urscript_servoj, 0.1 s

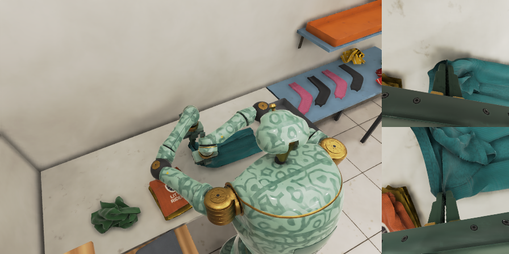R joints 110 -16 -95 87 -131 103 75, 420 161 881, 25 2 -97, -6 -100 -4, 5. L joints 87 29 -66 93 126 -136 -74, 557 153 880, 0 2 -100, -5 -100 -2, 3. Torso joints 210. Base. Camera -194 434 1914, 62 -23 -75, -42 -91 -6
servoj([1.9185, -0.2714, -1.6662, 1.5254, -2.2873, 1.7969, 1.3127]) # right
rq_move(244) # right
servoj([1.5266, 0.5071, -1.1466, 1.6145, 2.2007, -2.3816, -1.2846]) # left
rq_move(249) # left
set_torso([0.210])
set_base([0.000, 0.000, 0.0000])

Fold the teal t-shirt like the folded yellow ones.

servoj([1.9489, -0.1887, -1.6272, 1.6361, -2.2810, 1.8069, 1.3376]) # right
rq_move(255) # right
servoj([1.6187, 0.4529, -1.2130, 1.5877, 2.2716, -2.4062, -1.2111]) # left
rq_move(255) # left
set_base([0.000, 0.000, -0.0004])
